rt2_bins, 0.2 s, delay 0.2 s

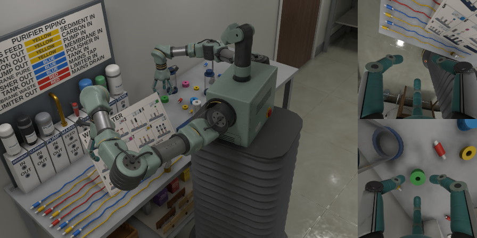R 621 -309 868, 0 0 -100, -49 87 0, 60, tips 0 -38 147, 33 19 146, -33 19 147. L 345 434 1122, 1 0 -100, 64 -77 1, 69, tips 0 43 147, 37 -21 147, -37 -21 147. Base. Camera -445 1123 2017, 45 -66 -60, -85 -52 -6

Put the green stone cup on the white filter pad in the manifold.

0 128 128 111 128 128 128 148 128 128 128 128 128 128 128 128 128 128 128 128 128 128 128 130 128 128 128 128 128 128 128 128 128 128 128 128
